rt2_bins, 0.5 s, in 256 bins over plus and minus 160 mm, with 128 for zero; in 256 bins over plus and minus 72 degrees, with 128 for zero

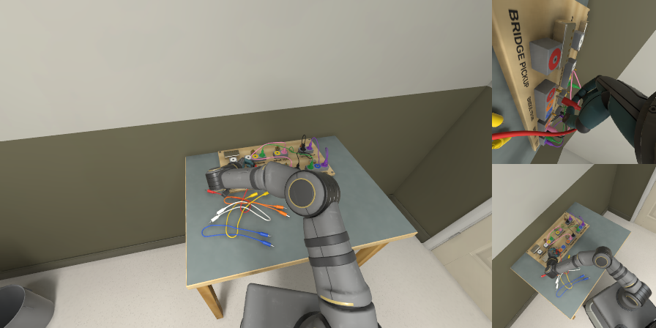R 565 206 73, 31 -82 -48, 94 34 1, 2, tips 15 28 90, 15 47 92, 6 38 52. Base. Camera 20 171 653, 69 10 -71, 15 -99 0

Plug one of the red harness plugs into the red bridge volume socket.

0 127 128 122 124 129 128 255 128 128 128 128 128 128 128 128 128 128 128 128
